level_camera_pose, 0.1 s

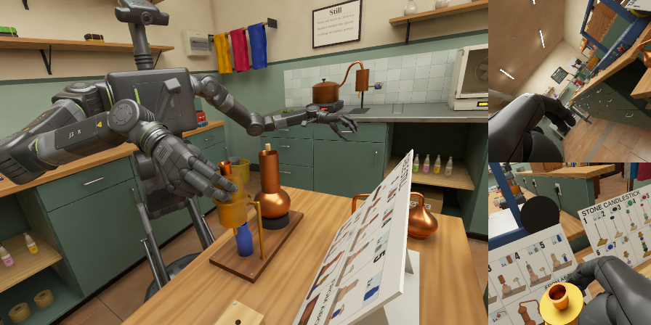R -53 173 391, 73 67 14, 19 -1 -98, 49, tips 14 12 125, 24 76 125, 6 76 125, -10 43 56, -22 42 51. L 448 274 1039, 51 72 -47, -27 65 71, 54, tips 15 -12 124, 24 -81 125, 7 -82 126, -10 -40 66, -22 -39 59. Base. Camera 446, -4 33 94, 99 11 0
R487543348573567514519499402049t500500500i500500500m500500500r500500500l500500500 L612569510551572453473565571054t500500500i500500500m500500500r500500500l500500500 B500500500

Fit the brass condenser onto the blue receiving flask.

R487535361571568519525500403034t502525496i499487497m500488497r500499500l501499501 Lt500501500
